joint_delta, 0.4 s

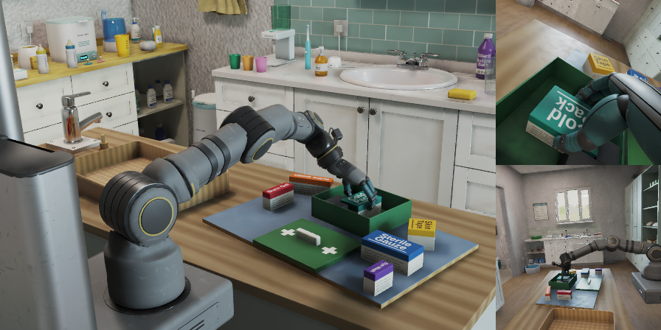R joints 11 70 35 46 -77 78 135, 654 -91 59, 32 -7 -94, -21 -98 0, 52, tips 13 6 104, 18 70 105, 4 70 105. Torso joints 577. Base. Camera -587 -741 657, 74 58 -34, 61 -79 -3

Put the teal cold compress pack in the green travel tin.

R501497500502501500500502t500499500i500501500m500501500
